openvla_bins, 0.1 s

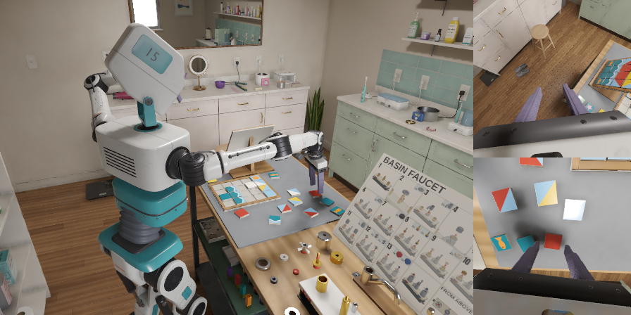R 374 137 1507, 15 86 48, -27 -43 86, 64. L -324 -305 1671, 17 57 80, 93 17 -32, 55. Base. Camera 850, 1 -89 -45

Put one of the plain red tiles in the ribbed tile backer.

129 128 128 129 129 128 128 128 128 128 128 128 128 110 128 128 128
